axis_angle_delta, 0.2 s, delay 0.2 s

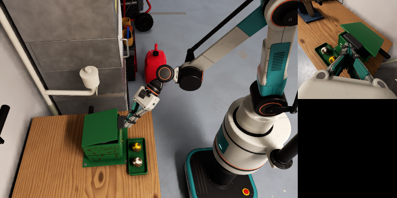R 619 39 162, 64 50 -58, 62 -79 0, 0. Camera 578 556 968, -5 -62 -78, -100 8 0

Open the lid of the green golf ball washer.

position: 3.8 0.1 8.2; rotation: 0.54 -0.79 -0.29 0.4; gripper: 0.0
